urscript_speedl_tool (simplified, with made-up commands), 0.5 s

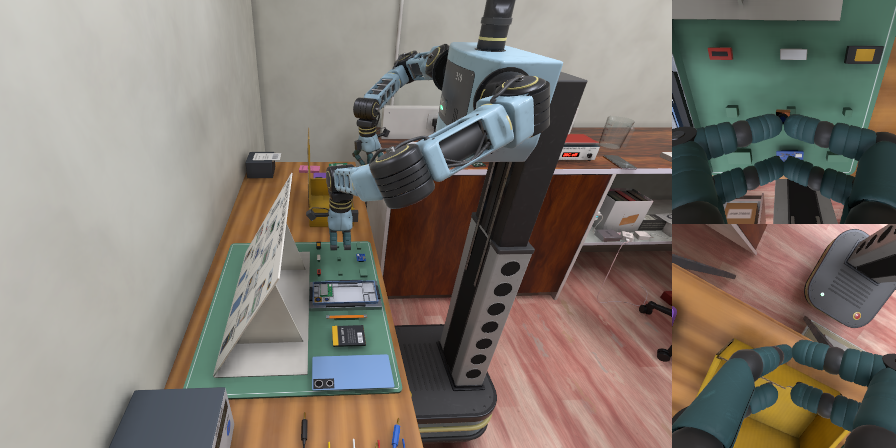R 130 536 1212, 12 99 8, 55 0 -84, 0, tips 1 0 133, 19 13 106, -19 13 105, -19 -12 105. L 19 619 840, 0 100 1, -5 -1 100, 0, tips 19 8 108, 19 -9 109, -19 -7 108, -19 6 108. Base. Camera 676, 1 54 84, 100 -2 0

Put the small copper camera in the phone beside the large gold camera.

right: speedl(in_tool([0.000, 0.001, 0.000, 0.00, 0.00, 0.00]), a=5)
right: rq_move(255)
right: set_thumb([0.000, 0.000, 0.000])
right: set_index([0.000, 0.000, 0.000])
right: set_middle([0.000, 0.000, 0.000])
right: set_ring([0.000, 0.000, 0.000])
left: speedl(in_tool([0.059, -0.204, 0.003, 0.00, 0.00, -0.01]), a=5)
left: rq_move(255)
left: set_thumb([0.000, 0.000, 0.000])
left: set_index([0.000, 0.000, 0.000])
left: set_middle([0.000, 0.000, 0.000])
left: set_ring([0.000, 0.000, 0.000])
set_base([0.000, 0.000, 0.000])
